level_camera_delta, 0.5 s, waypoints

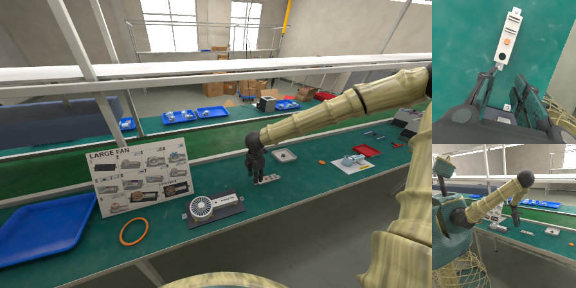R 204 566 510, 17 98 6, 34 0 -94, 36. Head -10 36. Camera 658, 0 58 81, 100 0 0

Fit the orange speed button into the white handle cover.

R592517548503503492500 E501500
